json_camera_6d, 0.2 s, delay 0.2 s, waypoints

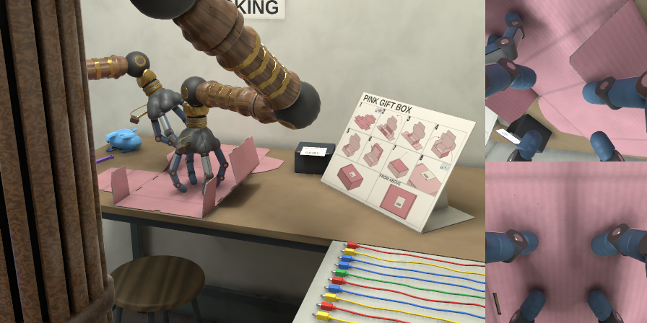R -128 69 1700, 2 95 31, -41 -28 87, 81, tips 0 -52 178, 48 0 177, 0 48 177, -48 0 177. L -177 -71 1834, 54 83 15, -81 47 35, 71, tips 0 36 173, 55 0 179, 0 -54 179, -55 0 179. Base. Camera 626, -1 -95 -32
{"right": {"position": [-0.128, 0.069, 1.700], "rotation": [-0.913, 0.140, -0.383, -0.408, -0.278, 0.870], "gripper": 0.081, "thumb": [0.000, -0.052, 0.178], "index": [0.048, 0.000, 0.177], "middle": [0.000, 0.048, 0.177], "ring": [-0.048, 0.000, 0.177]}, "left": {"position": [-0.177, -0.071, 1.834], "rotation": [-0.221, 0.315, -0.923, -0.809, 0.469, 0.354], "gripper": 0.071, "thumb": [0.000, 0.036, 0.173], "index": [0.055, 0.000, 0.179], "middle": [0.000, -0.054, 0.179], "ring": [-0.055, 0.000, 0.179]}, "base": [0.000, 0.000, 0.000]}

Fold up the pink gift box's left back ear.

{"right": {"position": [-0.128, 0.080, 1.704], "rotation": [-0.912, 0.141, -0.384, -0.409, -0.283, 0.867], "gripper": 0.088, "thumb": [0.000, -0.054, 0.179], "index": [0.053, 0.000, 0.178], "middle": [0.000, 0.053, 0.179], "ring": [-0.054, 0.000, 0.179]}, "left": {"position": [-0.152, -0.037, 1.836], "rotation": [-0.221, 0.314, -0.924, -0.807, 0.472, 0.353], "gripper": 0.113, "thumb": [0.000, 0.079, 0.182], "index": [0.054, 0.000, 0.179], "middle": [0.000, -0.054, 0.179], "ring": [-0.055, 0.000, 0.178]}, "base": [0.000, 0.000, 0.002]}
